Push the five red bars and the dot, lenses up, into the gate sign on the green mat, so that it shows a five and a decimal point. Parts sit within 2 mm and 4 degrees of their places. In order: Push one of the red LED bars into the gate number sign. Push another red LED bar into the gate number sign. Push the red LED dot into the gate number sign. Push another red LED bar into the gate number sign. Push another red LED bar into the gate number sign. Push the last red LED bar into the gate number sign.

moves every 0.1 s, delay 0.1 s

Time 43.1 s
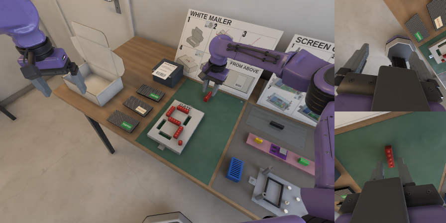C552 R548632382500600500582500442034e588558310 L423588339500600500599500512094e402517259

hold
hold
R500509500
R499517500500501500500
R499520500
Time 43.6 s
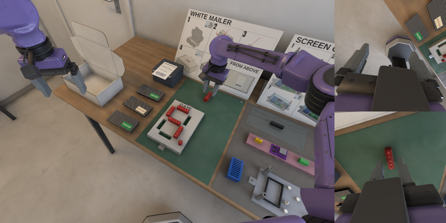C552 R549632382500600500582500442034e588559310 L423588339500600500599500512094e402517259

R500517500
R500511500
hold
R500502500
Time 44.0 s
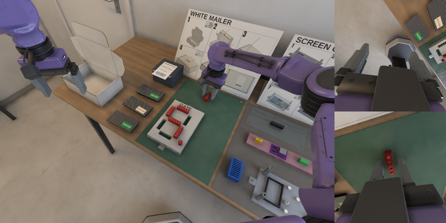C552 R549638382500600500581499441034e587561311 L423588339500600500599500512094e402517259

R500501500500500501466
hold
R500500500
hold
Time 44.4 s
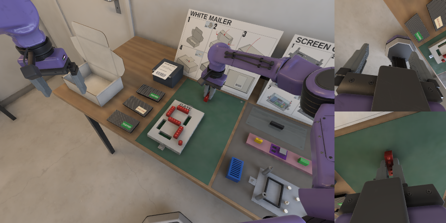C552 R549639382500600500581500441015e587561311 L423588339500600500599500512094e402517259

hold
hold
R500488500
R499476499500499500500
R495467495501494500500
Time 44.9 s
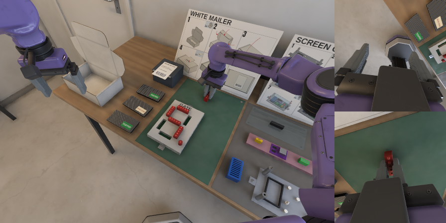C552 R549637382499600500581500441015e587561311 L423588339500600500599500512094e402517259

R490467489500488499500e507486493
R483474482500482500500
R477483476500477500500
R473492472500475500500
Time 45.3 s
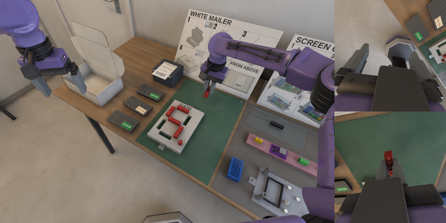C552 R545627379500600500588501453015e589556309 L423588339500600500599500512094e402517260

R471497470500474500500
R471499469499475500500
R470500468499475500500e502499499
R471500469500475500500e501500500
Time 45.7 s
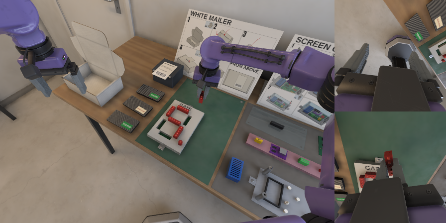C552 R536626369500600500598500479015e591554308 L423588339500600500599500512094e402517260

R471500469500474500500e500500500
R471500469500474500500e498500501
R471500469500474500500e496500502
R470499469499474500500e494501503
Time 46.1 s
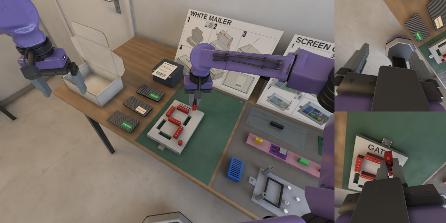C552 R525626358500600501599500512015e591554308 L423589339500600500599500512094e402517260

R470500469499474500500
R470500469500474500500
R471500469500475500500
R471500469500475500500
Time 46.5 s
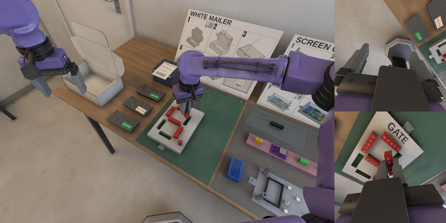C552 R516626348500600500592500539015e588554309 L423589339500600500599500512094e402517259

R471499469500475500500e488501505
R471500469500474500500e486503506
R471500469500474500500e485504506
R472501471500474500500
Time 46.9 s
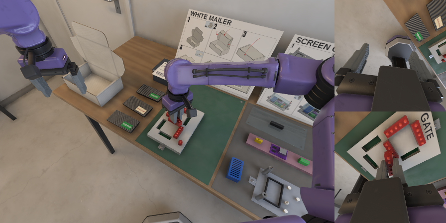C552 R508626340500600501579500561015e585554310 L423588339500600500599500512094e402517260

R474503473499475500500
R479505478499478500500
R485508484500481500500
R491514491500488501500
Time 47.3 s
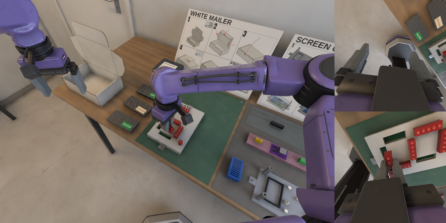C552 R500627331501600500560500580015e580554312 L423588339500600500599500512094e402517260

R496518495e497513504
R499516498e499512503
R500509499500499500500
R500504500
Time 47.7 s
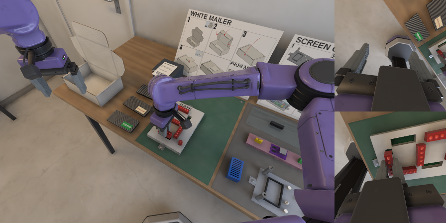C552 R498632330500600500554500584015e578558313 L423588339500600500599500512094e402517259

hold
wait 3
R501501500
R501503500
R501505500
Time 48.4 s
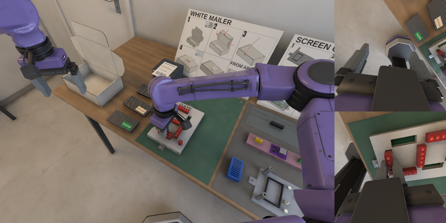C552 R498633330500600500553500585015e578558313 L423588339500600500599500512094e402517259

R500507500
R500507500
R500508500
R500508500
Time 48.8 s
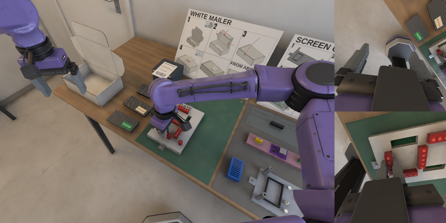C552 R498635330500600500553500585015e578559313 L423588339500600500599500512094e402517259

R500507500
hold
hold
hold
R500500500
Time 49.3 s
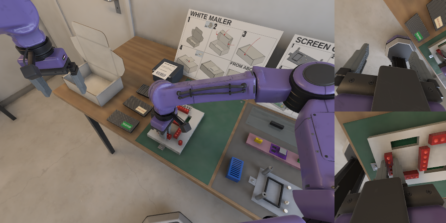C552 R498637330500600500553500585015e578560314 L423588339500600500599500512094e402517260

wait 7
R500500500500500500519
hold
hold
hold
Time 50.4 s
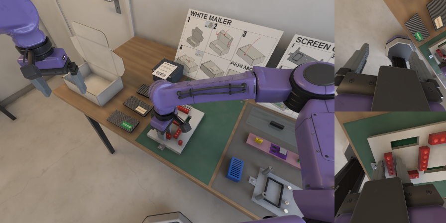C552 R498637330500600500553500585034e578560314 L423588339500600500599500512094e402517259

R500498500
R501490500
R503479500500500500536
R508464499e511482493
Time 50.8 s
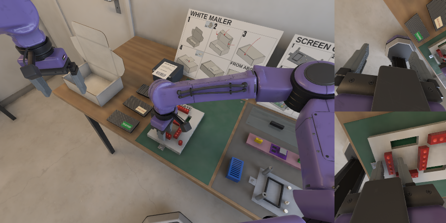C552 R498635330500600500553500585048e578560314 L423588339500600500599500512094e402517259

R514451499500500500531e518476489
R524446498e526475485
R533446497e534475480
R543452496e541481476
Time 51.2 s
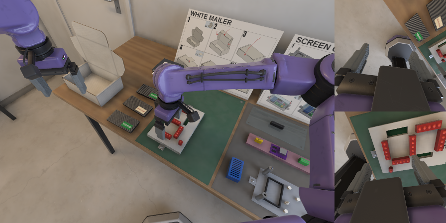C552 R503620330500600500554500584094e583553311 L423588339500600500599500512094e402517259

R551458496e546486472
R557465496e549493469
R561472495e550499466
R563478495e550505463
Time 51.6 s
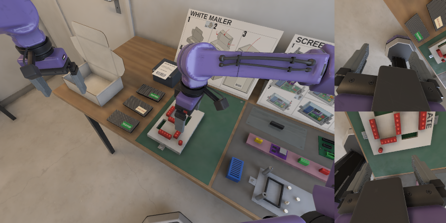C552 R519607329499600501554500584094e597548302 L423588339500600500599500512094e402517259

R564483495e548510461
R562488495e544514461
R557492495
R547495496
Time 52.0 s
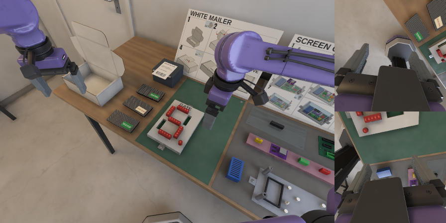C552 R539602327499600501553500585094e613550290 L423588339500600500599500512094e402517259

R535497497
R521499498
hold
R504500500
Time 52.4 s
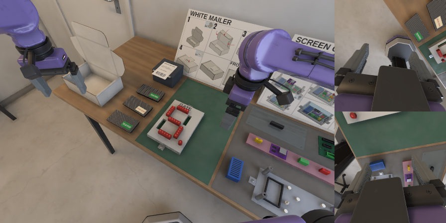C552 R550601326499600500553500585094e620554282 L423588339500600500599500512094e402517260

hold
hold
hold
hold
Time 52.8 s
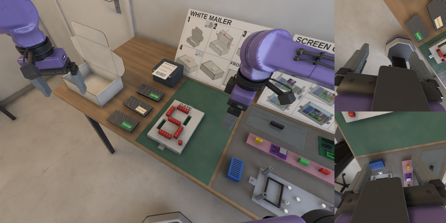C552 R551601326500600500553500585094e621554281 L423588339500600500599500512094e402517259

hold
hold
hold
hold
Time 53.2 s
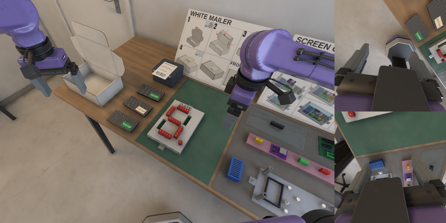C552 R551601326500600500553500585094e621554281 L423588339500600500599500512094e402517259

hold
hold
hold
hold
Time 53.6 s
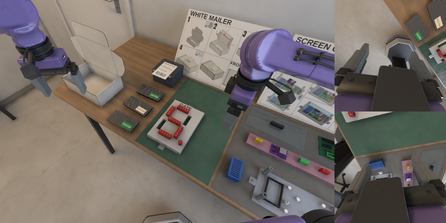C552 R551601326500600500553500585094e621554281 L423588339500600500599500512094e402517259

done
